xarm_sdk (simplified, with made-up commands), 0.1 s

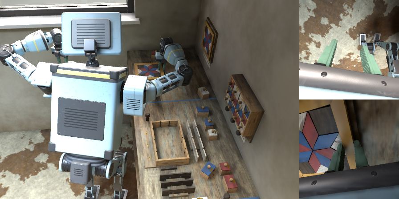R 579 -328 40, -2 10 -99, 26 -96 -10, 21. L 415 319 114, -1 0 -100, -25 -97 1, 49. Base. Camera -1023 -465 1211, 73 10 -68, 15 -99 2
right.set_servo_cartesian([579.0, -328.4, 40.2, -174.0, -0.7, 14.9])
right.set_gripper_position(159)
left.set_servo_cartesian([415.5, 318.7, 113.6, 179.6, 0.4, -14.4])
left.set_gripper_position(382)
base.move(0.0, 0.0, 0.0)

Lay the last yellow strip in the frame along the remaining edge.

right.set_servo_cartesian([579.0, -328.4, 37.7, -173.9, -0.7, 15.0])
right.set_gripper_position(84)
left.set_servo_cartesian([415.3, 318.4, 113.7, 179.6, 0.4, -14.4])
base.move(0.1, 0.0, 0.0)
